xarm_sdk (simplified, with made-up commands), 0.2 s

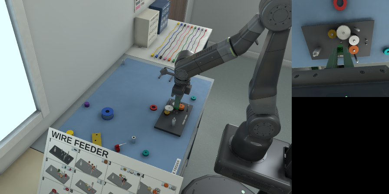R 409 -21 943, 0 0 -100, 1 -100 0, 13. Base. Camera 253 843 1688, 26 -72 -64, -92 -39 7
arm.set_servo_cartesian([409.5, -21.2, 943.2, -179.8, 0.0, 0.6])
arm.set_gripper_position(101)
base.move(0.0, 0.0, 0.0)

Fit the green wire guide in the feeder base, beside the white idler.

arm.set_servo_cartesian([409.9, -23.4, 924.8, -180.1, -0.1, 0.7])
arm.set_gripper_position(46)
base.move(0.0, -0.1, 0.0)
